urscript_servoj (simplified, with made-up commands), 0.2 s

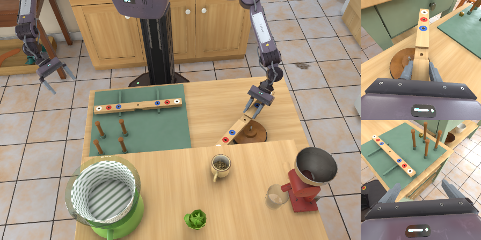R joints 81 76 -97 98 -39 25 -131, 528 -272 190, 31 63 -71, 92 -38 6, 110. L joints 12 88 -53 64 -5 45 -113, 460 619 113, 66 -36 -66, -47 -88 0, 40. Torso joints 694. Camera 1347 530 1268, -55 -16 -82, -23 97 -3
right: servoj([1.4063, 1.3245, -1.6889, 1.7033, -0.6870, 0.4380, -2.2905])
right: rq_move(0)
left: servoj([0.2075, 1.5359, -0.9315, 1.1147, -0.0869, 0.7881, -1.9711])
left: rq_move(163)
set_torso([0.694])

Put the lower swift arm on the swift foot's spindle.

left: servoj([0.1995, 1.5364, -0.9331, 1.1138, -0.0638, 0.7935, -1.9570])
left: rq_move(186)
